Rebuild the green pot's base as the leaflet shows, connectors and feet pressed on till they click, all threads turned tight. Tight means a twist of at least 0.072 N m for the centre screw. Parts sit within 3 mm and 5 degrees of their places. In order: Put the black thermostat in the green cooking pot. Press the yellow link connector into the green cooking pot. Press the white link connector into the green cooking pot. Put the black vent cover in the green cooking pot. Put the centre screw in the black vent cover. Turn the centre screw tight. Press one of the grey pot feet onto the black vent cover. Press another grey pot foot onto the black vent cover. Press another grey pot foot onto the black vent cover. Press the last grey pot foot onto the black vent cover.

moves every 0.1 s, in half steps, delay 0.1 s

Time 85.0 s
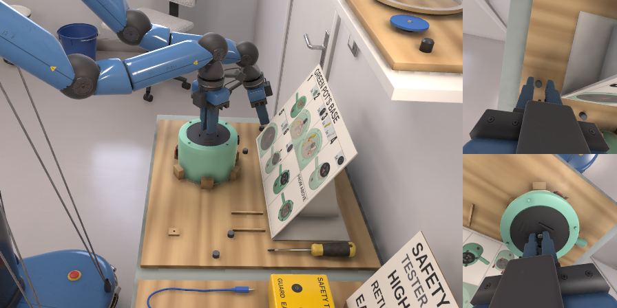C536 R501685526500600500432500573013e430632491 L544708578534594502505501400025e446636573

hold
R500496500
R501490497500496500500
R507484481504474498500
R513484461505450497512
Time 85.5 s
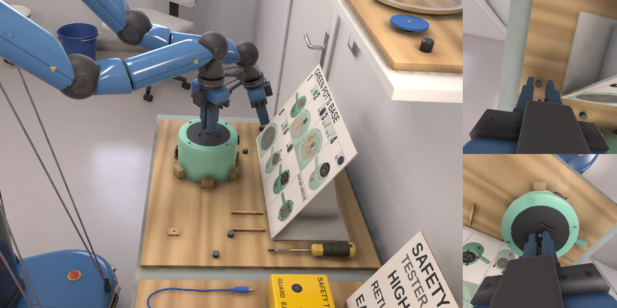C536 R502684526500600500429500570013e430633490 L544708578534594502505501400025e446636573

R518488448505434496500
R518494443506428493500
R518496443506426493500
R517500446506424493500
R518502448505424491500
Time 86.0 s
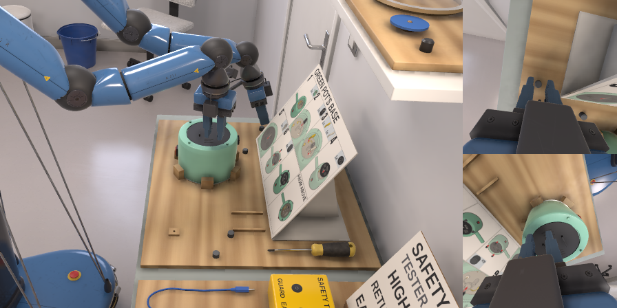C536 R507682510503600508400503506025e429636481 L544708578534594502505501400025e446636573

R519504450504424489500
R517508450503426488500
R515512451503426488500
R513514452502424486500
R513516452501424484500
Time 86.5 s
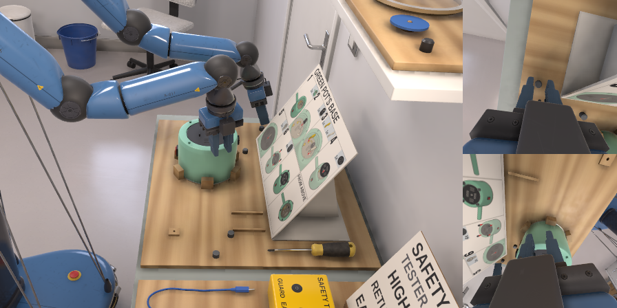C536 R511684497506599514417513446025e429638473 L544708578534594502505501400025e446636573

R513520452501426482500
R512522455501426482500
R511524457501426482500
R511528457498426481500
R511532457497426479500
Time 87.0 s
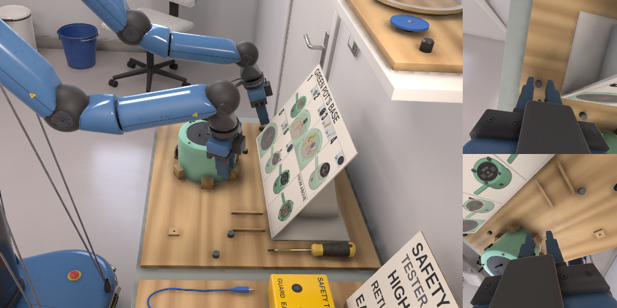C536 R514691484510597522482523404025e429639466 L544708578534594502505501400025e446636573

R509532458497428479500
R509532458496428478500
R509534458496428478500
R509536456496428478500
R510534456495428476500
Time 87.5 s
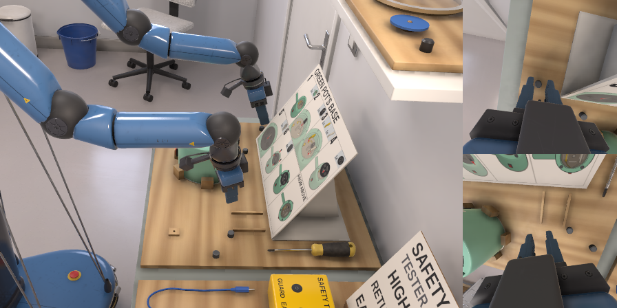C536 R517700473513596527545518413025e430638460 L544708578534594502505501400025e446636573

R510530456495430474500
R509526456494436477500
R505520467494452483500
R503512479497468488500
R503504488497484493500
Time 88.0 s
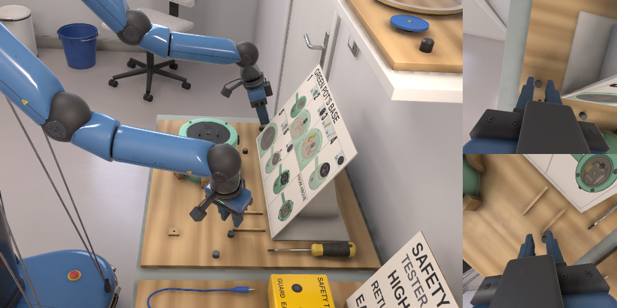C536 R519707463515594530587502450025e432635455 L544708578534594502505501400025e446636573

hold
hold
hold
R498500501
R498510501
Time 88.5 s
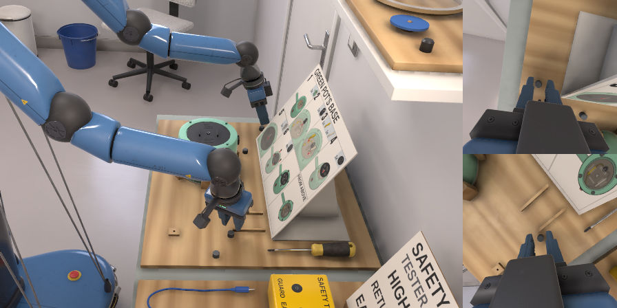C536 R519708462516594530589500454025e432635455 L544708578534594502505501400025e446636573

R497530499
R497536499
R498528501
R500514500
R500506500
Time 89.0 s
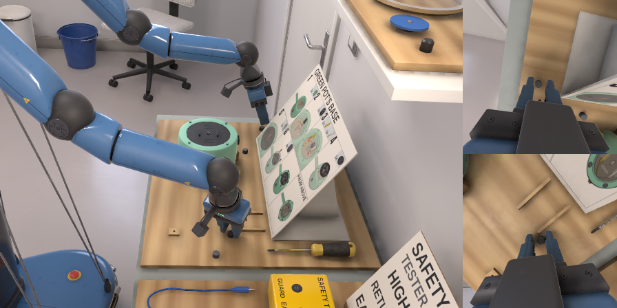C536 R519715462516594530589500454025e434634455 L544708578534594502505501400025e446636573

hold
hold
R500498500500500500475
hold
hold
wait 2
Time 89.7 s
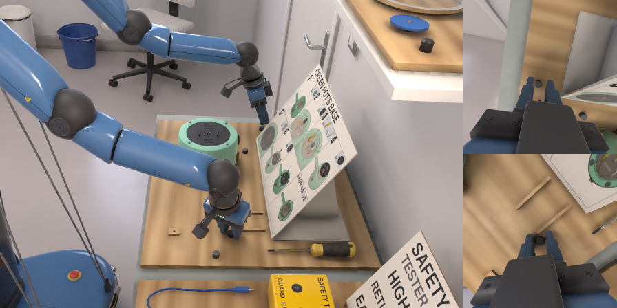C536 R519715462516594530589500454015e435633455 L544708578534594502505501400025e446636573

hold
hold
hold
R498492501
R498476501
R498464514500502500500
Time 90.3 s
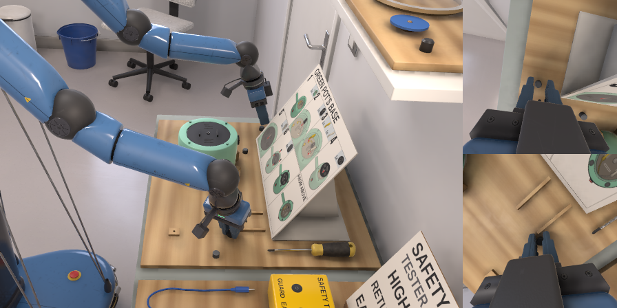C536 R519714462516594530589500454015e433635455 L544708578534594502505501400025e446636573

R497456537501506502500
R494452558501512502500
R493448571500514500500
R492446579500514500500
R493446580501516502500
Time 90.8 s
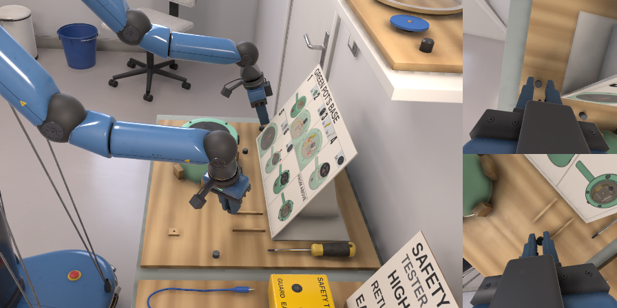C536 R518699478519594528583500445015e427640462 L544708578534594502505501400025e446636573

R492446579503516501500
R492446579502514499500
R492446579500514500500
R494448582500514500500
R496456581502514499500
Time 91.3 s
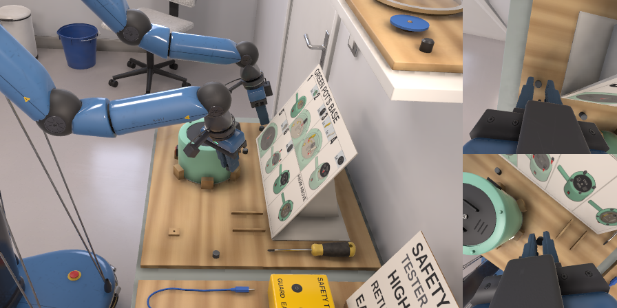C536 R516685499523594525574500433015e424641472 L544708578534594502505501400025e446636573

R495468579502514499500
R496482568500512500500
R496494548500508500500
R497504528
R498510510
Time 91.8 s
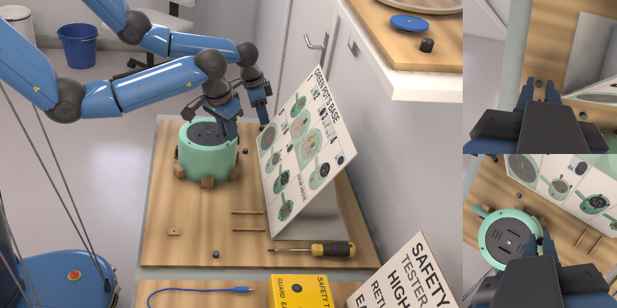C536 R515681515525594523568500427015e425640479 L544708578534594502505501400025e446636573

R500510500
R499508498
R500506500
hold
hold
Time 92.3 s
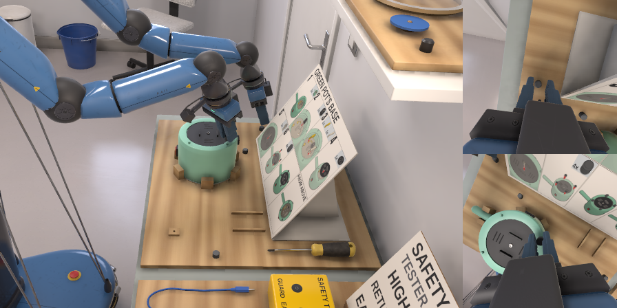C536 R515683515525594523568500427015e425640479 L544708578534594502505501400025e446636573

hold
hold
R499504498
R497512499499500498500
R497516499
R497516499
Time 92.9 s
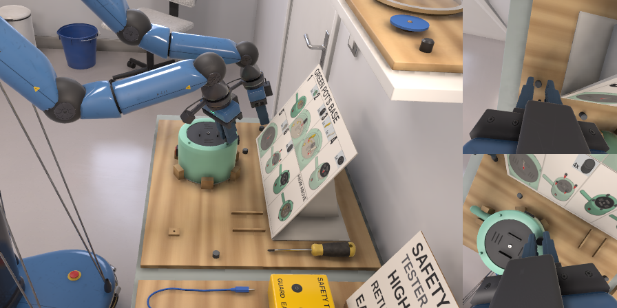C536 R515685515526594523568499427015e424641479 L544708578534594502505501400025e446636573

R500510500
hold
hold
R500510500
R501520502
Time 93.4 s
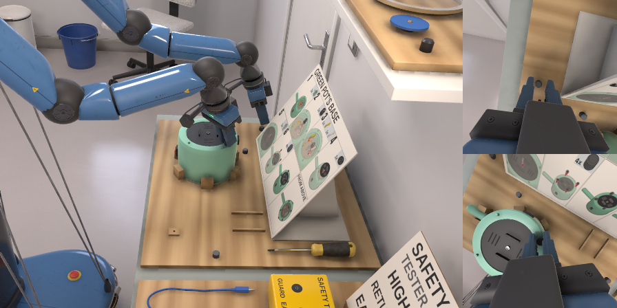C536 R515686515526594523568499427015e424641479 L544707578534594502505501400025e446636573

R501522502
R501518502
R500508500
R499498498
R497494499
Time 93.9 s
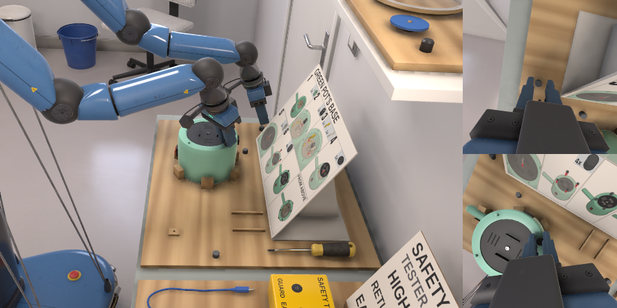C536 R515686515526594523568499427015e424641479 L544708578534594502505501400025e446636573

hold
R497494499
hold
hold
hold
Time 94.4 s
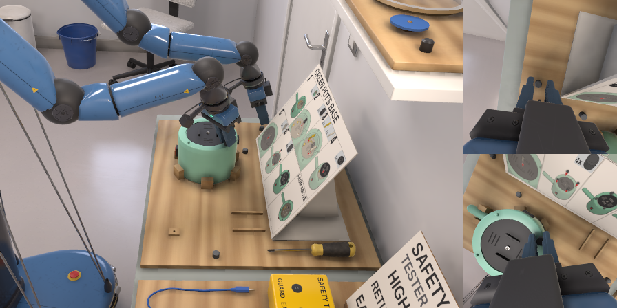C536 R515686515526594523568499427015e423641479 L544708578534594502505501400025e446636573

L498520501
L498538501
L498534501
L498518501499500498500
L497508499
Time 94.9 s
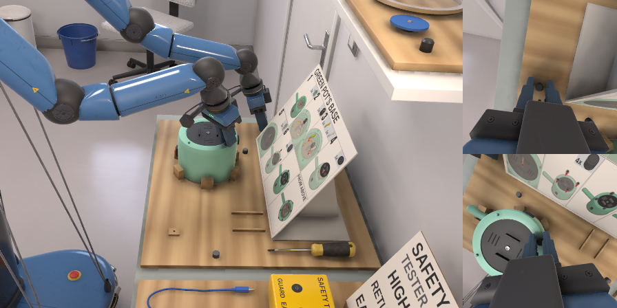C536 R515686515526594523568499427015e424641479 L544714578534594502505500400025e448634573

hold
hold
R499496498500500500510 L500498500500500500475
hold
hold
hold
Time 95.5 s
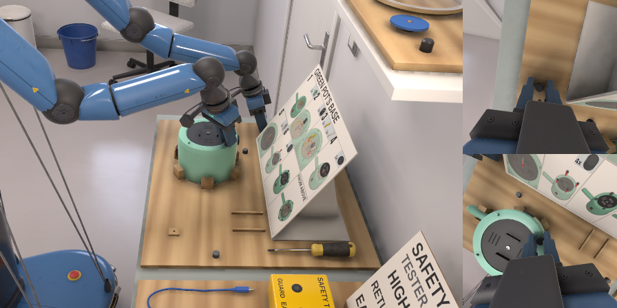C536 R515686515526594523568499427025e424641479 L544715578534594502505500400023e448634573

R498502501
hold
R498498501 L500498500
R498480501 L500484500
R497466495500502500500 L494470496500502500500
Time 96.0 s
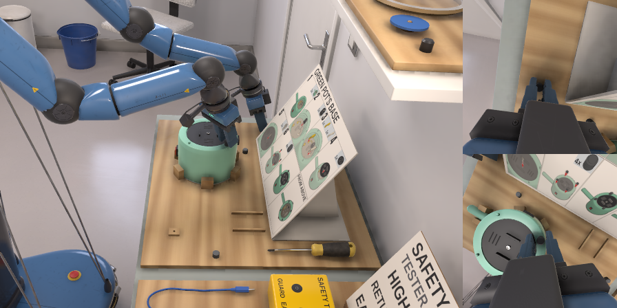C536 R515684515526594523568499427025e424641479 L544713578535594502505500400015e447635573

R497468469500506504500 L475462485500504500500
R491482438500510509500 L455458470500506500500
R489498415499514512500 L438452460501510502500
R489512404497518512500 L430448453501512502500
R491522400495520513500 L429448451501512502500
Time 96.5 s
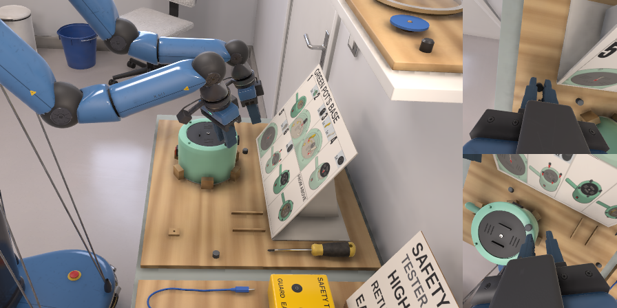C536 R513681498521596520560504420025e424642472 L531701570534594500498501400015e431646570

R492534402495520513500 L430448453499512503500
R497542407495520513500 L430448453498512501500
R497546409492520512500 L432448452498514501500
R497548411492520512500 L431450450498514501500
R497550411492520512500 L429454447499514503500
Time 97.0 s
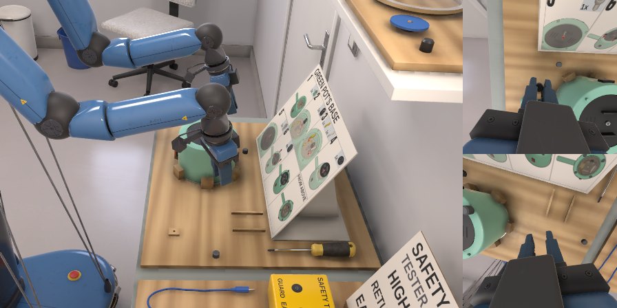C536 R511691475512598512544506411025e425642464 L514688559534594496487500401015e416653567

R497550411490520511500 L428462440499516503500
R497550413489518509500 L429472436500516500500
R497548418492518510500 L433484436500514500500
R498542424492516510500 L440494442500512500500
R499530441492512506500 L455500455500510500500
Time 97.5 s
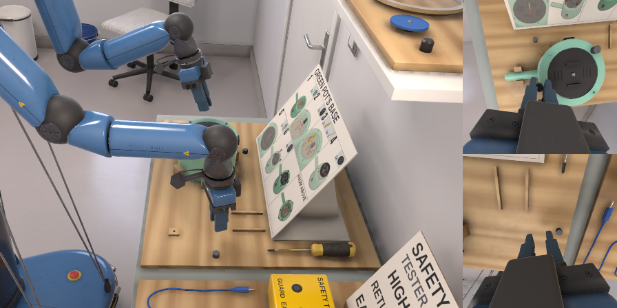C536 R510705451503600504527503404025e430637457 L495680543533594491474500403015e403656566

R498518463495508503500 L470504472500506500500
R498508481496504502500 L485508487
L496514495
L500512500
L500506500
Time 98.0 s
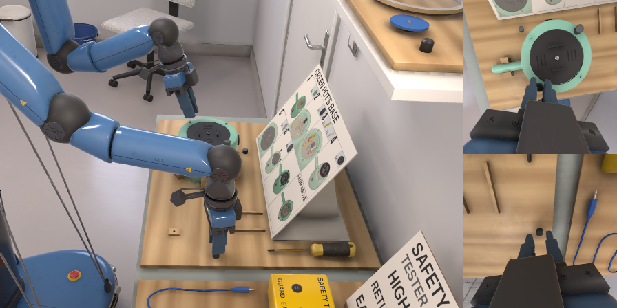C536 R510709444500600500522500403025e432636455 L490682538533594490471500404015e400657566

L500502500
hold
hold
L500504500
L501510502499500498500
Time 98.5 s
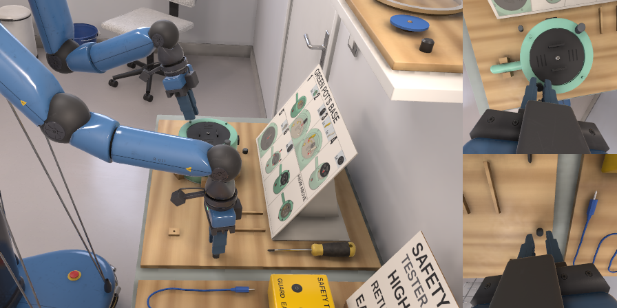C536 R510709444500600500522500403025e432636455 L490683538533594490471500404015e399657566

L501514502
L498516501
L498512501
hold
hold
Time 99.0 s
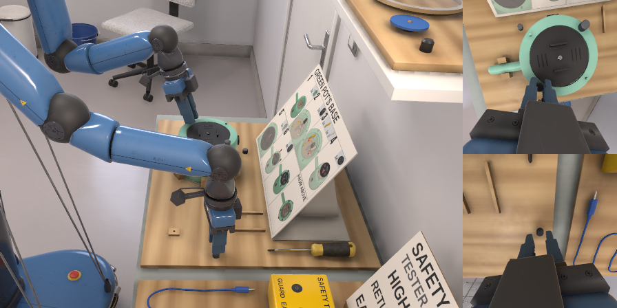C536 R510709444500600500522500403025e432636455 L490686538534594490471500404015e398657566

L502512499
L504520498
L502522499
L503518501
L500508500
L500498500
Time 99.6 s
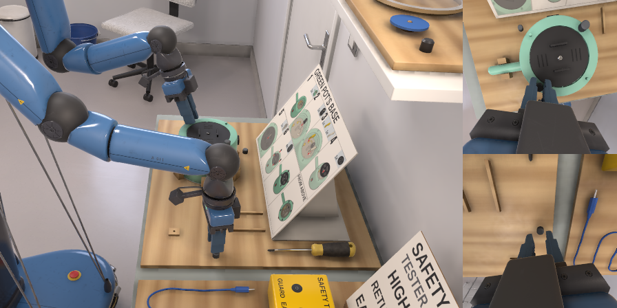C536 R509708444500600500522500403025e432636455 L490686538535593490471500404015e398657566

L498496501
hold
L498494501
hold
hold
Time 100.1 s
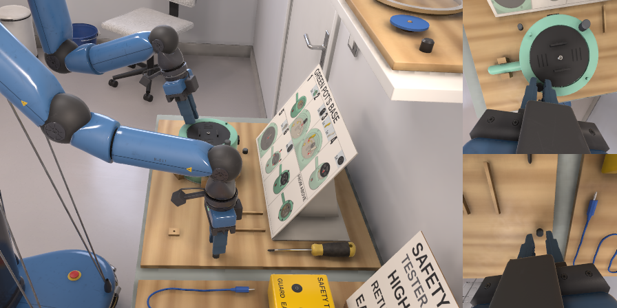C536 R510709444500600500522500403025e432636455 L490686538534594490471500404015e398657566

hold
R500520500
R497536499
R497532499
R498522501
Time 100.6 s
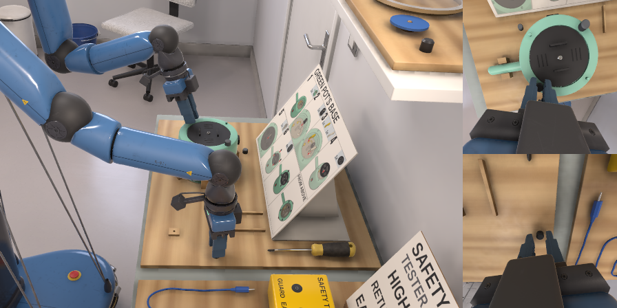C536 R510714444500600500522500403025e433635455 L490686538534594490471500404015e398657566

hold
hold
R500498500
R500500500500500500476 L497498499500500500510
L497498499500500500509
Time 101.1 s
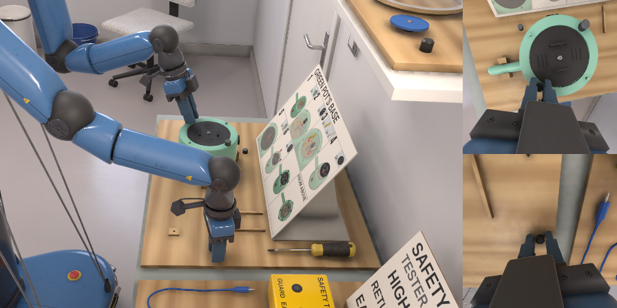C536 R510716444500600500522500403025e434634455 L490686538534594490471500404015e398657566

hold
R497498499
hold
hold
R500498500 L500496500
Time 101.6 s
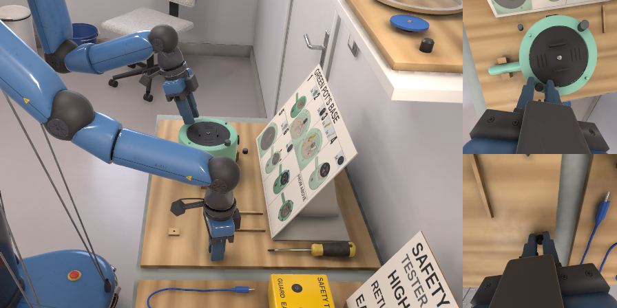C536 R510716444500600500522500403015e434634455 L490686538534594490471500404024e398657566

R500484500 L500482500
R500470504 L504466505500502500500
R492464530500494500500 L527464516501514502500
R481462559500488500500 L555472528502524504500
R476458577500484500500 L572486537504532505500
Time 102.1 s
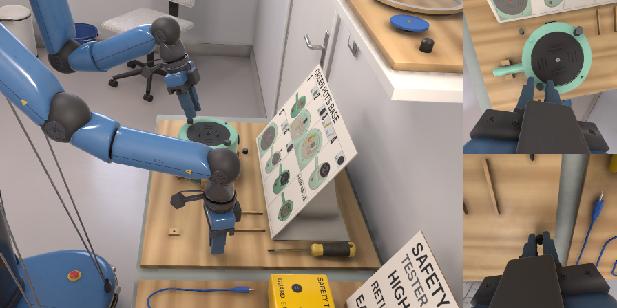C536 R508708450501600500527500404015e429639458 L496679541531594487462500408024e406656565

R476456586500482500500 L581498542504536505500
R476456591500480500500 L580510540503536505500
R474454591500480500500 L572522533502536504500
R471452590500482500500 L566538523501538502500
R470452589502482499500 L560552514498538501500
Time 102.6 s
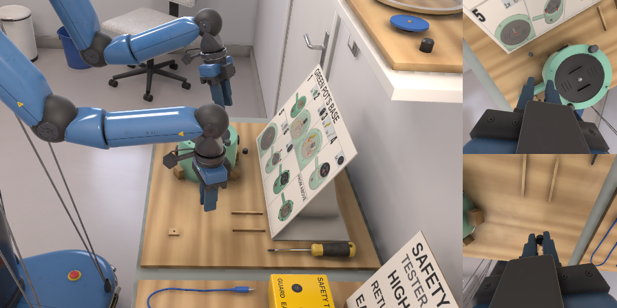C536 R502695474502600499543499410015e421644467 L517683550521596480432500427024e427649567

R472452588503480501500 L550566503497538499500
R473452590503480501500 L541576492497538499500
R473456590501480502500 L534578482497536497500
R471462590501480502500 L528572476496532495500
R473470590501480502500 L518554476497524495500
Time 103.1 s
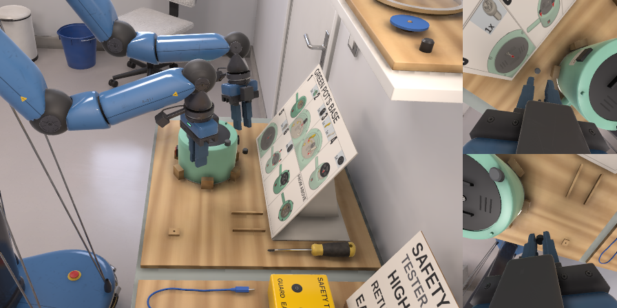C536 R495684496502600501558499418015e419644477 L527701548514595471412498452024e440641568

R474480582501482502500 L510534482497516495500
R477490564499486503500 L504516489498508496500
R484500541498492501500 L500504496
R493508519500496500500
R498512505
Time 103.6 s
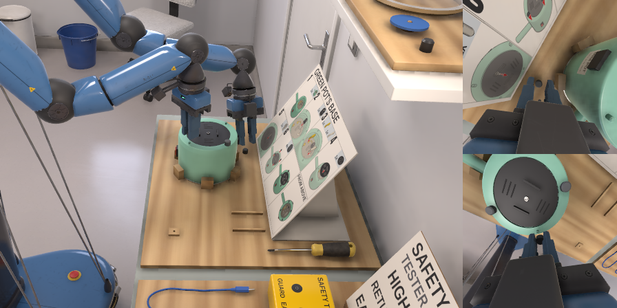C536 R490681513500600500568500426015e418643483 L529708545513594468408500461024e443639567

R500510500
R499506498
R500504500
hold
hold
